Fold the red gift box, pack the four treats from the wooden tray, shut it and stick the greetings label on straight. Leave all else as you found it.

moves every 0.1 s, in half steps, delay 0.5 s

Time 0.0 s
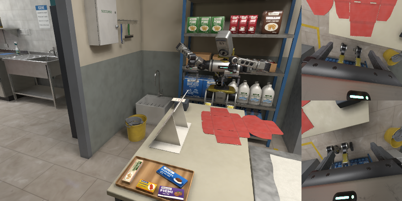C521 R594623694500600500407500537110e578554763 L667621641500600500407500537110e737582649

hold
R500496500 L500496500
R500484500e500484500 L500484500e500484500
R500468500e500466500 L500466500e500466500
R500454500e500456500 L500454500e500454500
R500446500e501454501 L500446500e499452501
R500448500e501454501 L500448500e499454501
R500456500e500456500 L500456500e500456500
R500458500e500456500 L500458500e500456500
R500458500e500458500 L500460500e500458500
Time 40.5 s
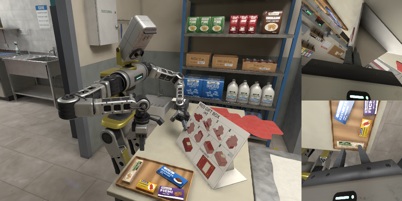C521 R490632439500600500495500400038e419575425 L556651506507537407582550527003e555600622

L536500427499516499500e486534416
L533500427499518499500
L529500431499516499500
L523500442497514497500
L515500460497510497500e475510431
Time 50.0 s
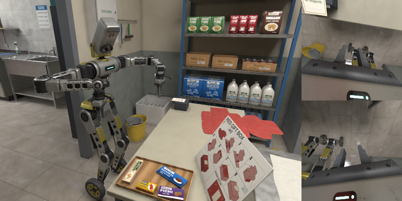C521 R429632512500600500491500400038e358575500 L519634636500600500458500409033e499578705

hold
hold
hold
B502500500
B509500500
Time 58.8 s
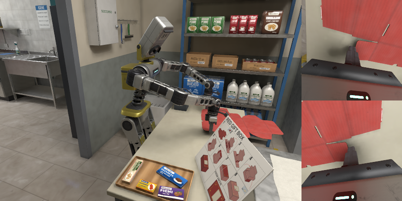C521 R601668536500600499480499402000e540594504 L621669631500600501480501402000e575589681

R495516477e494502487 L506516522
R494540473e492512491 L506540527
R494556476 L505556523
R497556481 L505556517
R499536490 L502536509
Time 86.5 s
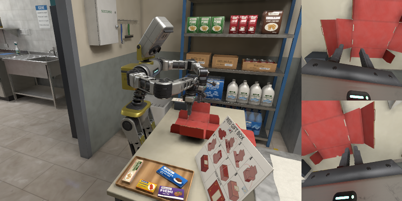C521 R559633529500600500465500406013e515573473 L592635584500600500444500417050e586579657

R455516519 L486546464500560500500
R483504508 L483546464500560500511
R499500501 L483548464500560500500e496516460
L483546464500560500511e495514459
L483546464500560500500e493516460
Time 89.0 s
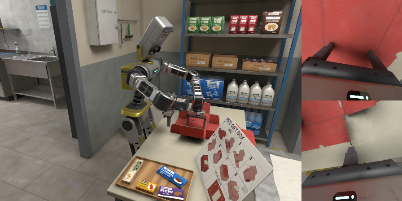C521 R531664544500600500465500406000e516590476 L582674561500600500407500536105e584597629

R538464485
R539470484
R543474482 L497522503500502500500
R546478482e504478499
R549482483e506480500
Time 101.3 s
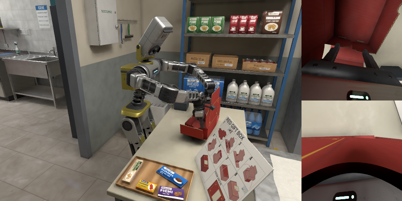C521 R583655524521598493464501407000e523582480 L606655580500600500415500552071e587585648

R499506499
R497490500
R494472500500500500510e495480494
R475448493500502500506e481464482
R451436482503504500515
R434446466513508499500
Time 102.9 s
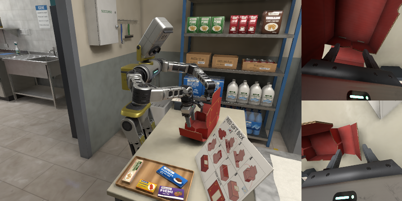C521 R560638506524596511451522416063e486576462 L606655580500600500415500552071e587586648

R507562502538500474500
R506542503526500481500e508536503
R504518502
hold
hold
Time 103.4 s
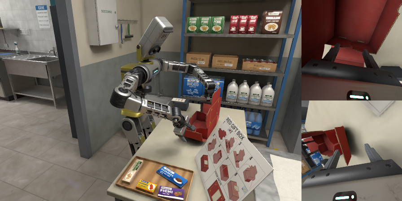C521 R554653495546574549460566436077e465582463 L606655580500600500415500552071e587585648

R501500501
hold
R507504507
R521512527
R533516543
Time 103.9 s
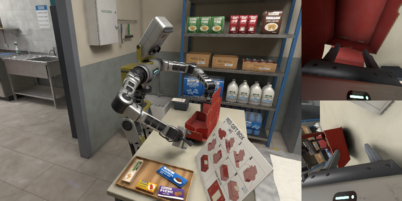C521 R555660495553561559468579447077e466586463 L606655580500600500415500552071e587585648

R536510551
R534504553
R534502553
R534502553
R533502551
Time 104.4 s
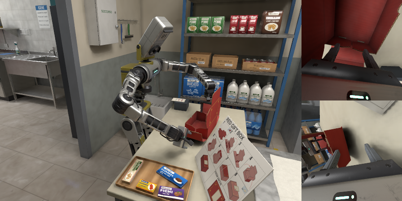C521 R557662499552561559468579447077e470589463 L606655580500600500415500552071e587585648

R533496551499500501491
R533480551494500503500e554474500
R529470547490500507493e565450500
R521474532485498511500e564436502
R514484522482498513496e563434507
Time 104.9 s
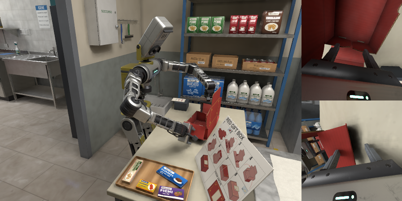C521 R565662512553561559468579448077e477591463 L606655580500600500415500552072e587585648

R513490520477500516500e571428516 Le499510501
R517494525471500518500e577436525
R520496528469500520500e579454534
R521500527469502523500e573474536
R521502524472498528500e569494537
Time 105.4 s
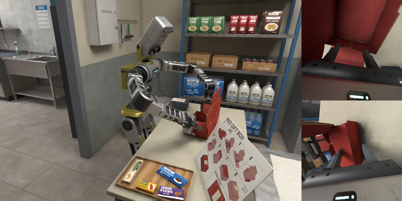C521 R573657524549568554465573441057e494579464 L606656580500600500415500552071e587585648

R517510522475494528497e569502543
R511518515475494526500
R505528506471496518497
R504534499467500508500e550502544
R507540496466502501495e542518537
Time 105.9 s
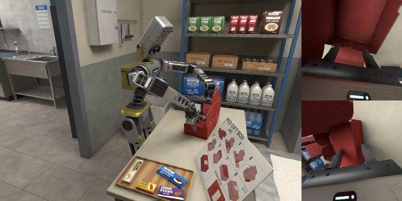C521 R576655531537585536456551426057e510569471 L606656580500600500415500552071e587585648

R507542493466504495500e537524534
R510542493468504489495e534528534
R509538492471504483500e527528530
R507532493481502485491e516530518
R502518490490502492500e504520502
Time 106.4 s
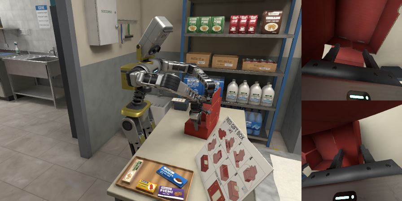C521 R579660533519598508450516415048e528569484 L606656580500600500415500552071e587586648

R496510490497500497490e492514491 L497522506
R492510485500500500486e487510482
R494510487e487512485 Le500502500
R495508491
hold
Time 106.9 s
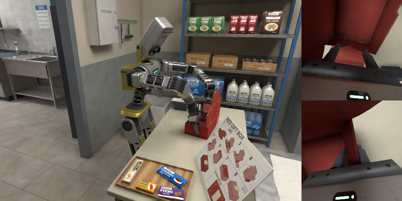C521 R580668531528594483448500415036e534574490 L606655580500600500415500552070e587586648

hold
hold
hold
R499506493
hold
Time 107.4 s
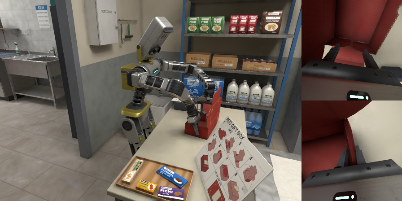C521 R579669529530594482448500415023e532577488 L606656579500600499415501552070e587585648

hold
R501502499500500500500 L501502499500500500500
hold
hold
hold
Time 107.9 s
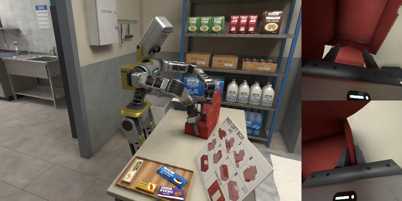C521 R579669529530594482448501415022e532577488 L606656579500600499415501552070e587585648

hold
L499508501
R500504497 L499512501
R500506494500498503500 L500516503
L501520501
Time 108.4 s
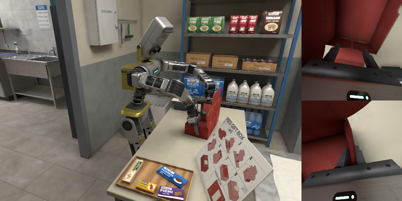C521 R580669529530594483448501415022e532577488 L606655579500600499415501552071e587585648

R500506494499500501500
hold
hold
hold
R500506494499500501478
hold
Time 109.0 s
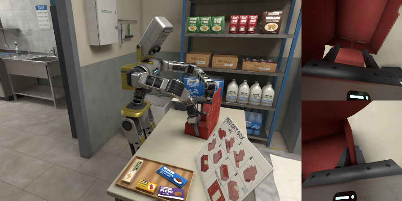C521 R579669528529594483449501414022e531577487 L606656579500600499415501552071e587585647

hold
hold
hold
hold
R503502500
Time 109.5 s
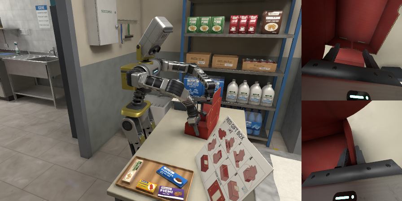C521 R579670528530594483449500414019e531577488 L606656579500600499415501552071e587585647

R501502499
hold
hold
hold
hold
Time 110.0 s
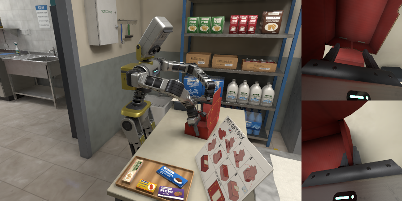C521 R579670527529594482449500414009e531577487 L606656579501600499415501552071e587585647

hold
R504504499
hold
hold
R504506499500500500506
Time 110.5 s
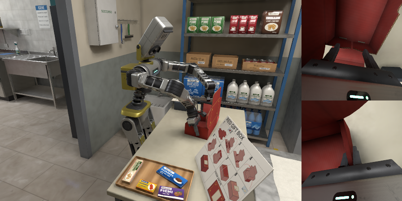C521 R579670527529594482449500414008e531577487 L606656579500600499415501552071e587585647

hold
R503510497
R503514497
R503518497
R503520497
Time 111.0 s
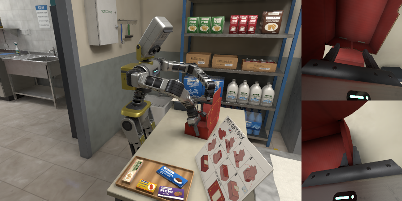C521 R579670527529594482449500414008e531577487 L606656579500600499415501552071e587585647

R501522499
R501524499
R501524499
R501526499
R501528499
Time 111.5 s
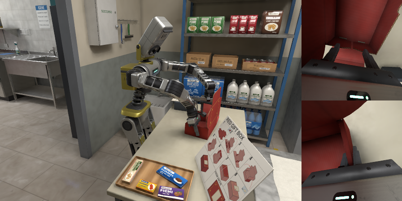C521 R579670527530594482448500414009e531578487 L606656579501600499415501552071e587585647

R501532499
R501534499
R501536499
R501536499501498501500
R501534499
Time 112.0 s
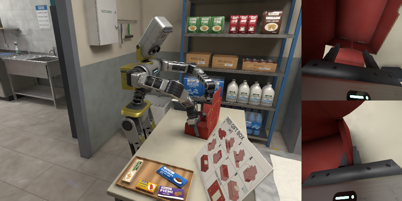C521 R579671527530594482448500414009e531578487 L606656579501600499415501552071e587585647

hold
hold
R501516499500498500490
R503500500500498500513
R503490500e501490501 L500520503
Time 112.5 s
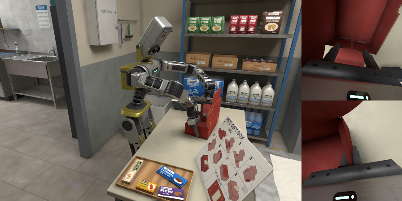C521 R579672527529594482448500415009e531579487 L606656579501600499415501552071e587585647

R504486502e503486503
R503496500
hold
hold
R501504499
R501504499500500500478
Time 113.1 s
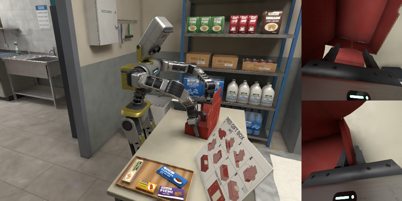C521 R579670527529594482449500414022e531578487 L606656579501600499415501552071e587585648

hold
hold
hold
hold
hold
hold
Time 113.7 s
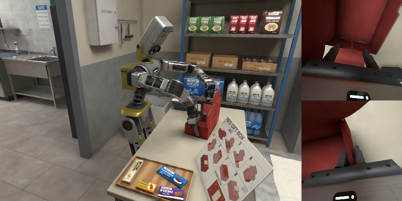C521 R579670527529594482449500414009e531577487 L606656579501600499415501552071e587585647

R501500501
hold
R503502503
hold
hold
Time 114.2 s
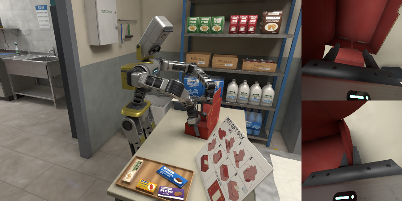C521 R579670527529594482449500414008e531577487 L606656579501600499415501552071e587585647

hold
R501502501501500501506
hold
R501506501
R501510501
R501514501
R501518501
R501520501
R501522501
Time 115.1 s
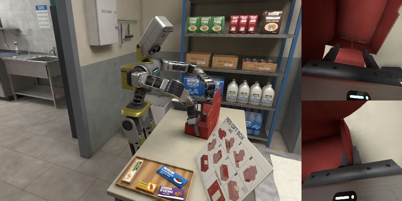C521 R579670527529594482448500414009e531577487 L606656579501600499415501552071e587585647

R501524501
R501526501
R501528501
R501530501
R501534501
R501536501
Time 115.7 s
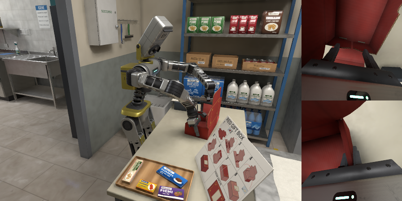C521 R579671527529594482448500414009e531578487 L606656579501600499415501552071e587585647

R501534501500498500500
hold
hold
R501514501499498499490
R501498501499498499513
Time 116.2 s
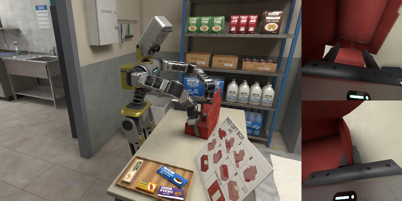C521 R579672527529594482448500415009e531579487 L606656579501600499415501552071e587585647

R503490503e503490503
R503486503e503484500
hold
R500502497
R503502497
hold
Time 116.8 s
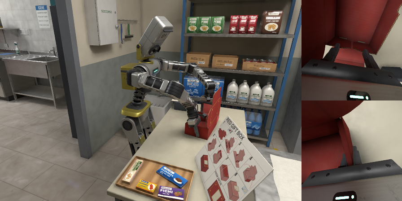C521 R579672527528594482448500415010e531579487 L606656579501600499415501552071e587585647

hold
R501504499500500500478
hold
hold
hold
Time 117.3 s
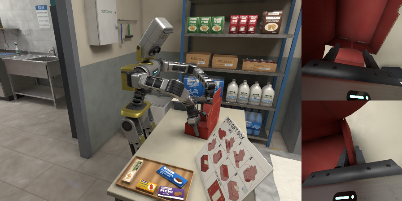C521 R579670528530594482449500414022e531577487 L606656579501600499415501552071e587586648

hold
hold
R501504501501500501506
hold
R501508501
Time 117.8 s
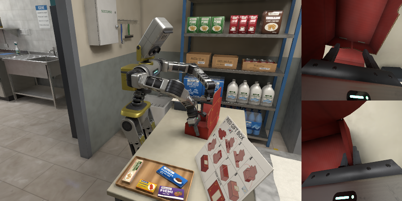C521 R579670527530594482449500414008e531577487 L606656579501600499415501552071e587586648

R501512501
R501516501
R501520501
R501522501
R501522501
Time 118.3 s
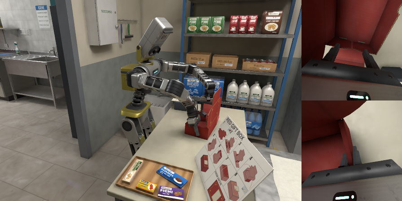C521 R579670527529594482448500414009e531577487 L606656579501600499415501552071e587586648

R501524501
R501526501
R501528501
R501530501
R501534501
R501536501e499530501
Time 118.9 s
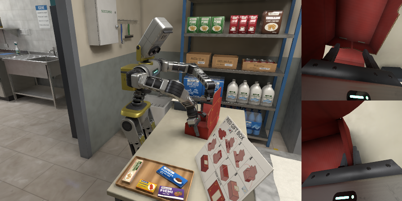C521 R579671527530594482448500414009e531578487 L606656579501600499415501552071e587586648

hold
hold
hold
R501516501500498500490
R501500501500498500513
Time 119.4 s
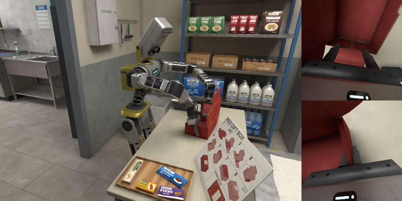C521 R579672527529594482448500415009e531579488 L606656579501600499415501552071e587586647

R501490501
R503488500
hold
R503502497
R501504499500500500478
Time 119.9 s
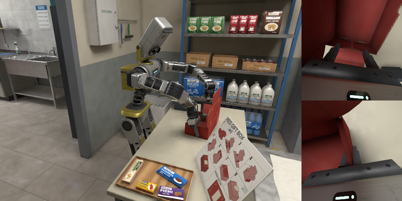C521 R579672527529594482448500414009e531580487 L606656579501600499415501552071e587585647

hold
R501502501500500500500
hold
hold
hold
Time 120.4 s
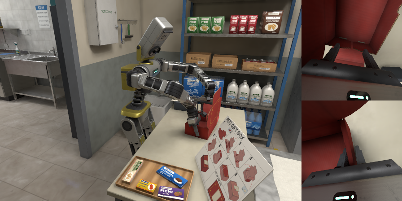C521 R579670527529594483449500414020e530579486 L606656579501600499415501552071e587585648

R501504501500500500506
hold
R501508501
R501512501
R501516501
R501518501
R501522501
